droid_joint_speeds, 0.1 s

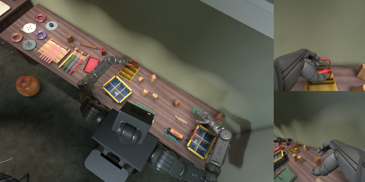R joints 10 63 -10 87 124 -64 -10, 470 -330 262, -21 79 -57, 96 26 0, 46, tips 13 10 105, 20 69 106, 5 69 106, -8 34 55, -18 33 50. L joints 29 43 -31 61 95 -34 4, 617 330 119, 19 -68 -70, -96 -27 0, 31, tips 13 -17 105, 19 -61 105, 5 -61 105, -9 -34 55, -18 -33 50. Torso joints 847. Base. Camera -28 -17 1370, 35 12 -93, 54 -84 10

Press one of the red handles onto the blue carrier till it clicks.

[-0.01, 0.01, 0.01, 0.01, 0.00, 0.01, 0.00, 0.42, 0.000, 0.000, 0.000, 0.000, 0.000, 0.000, 0.000, 0.000, 0.000, 0.000, 0.000, 0.000, 0.000, 0.000, 0.000, 0.00, -0.04, 0.02, -0.04, 0.00, 0.00, -0.05, 0.71, 0.000, 0.000, 0.000, 0.000, 0.012, 0.000, 0.000, 0.012, 0.000, 0.000, 0.000, 0.000, 0.000, 0.000, 0.000, 0.000, 0.000, 0.000, 0.00]
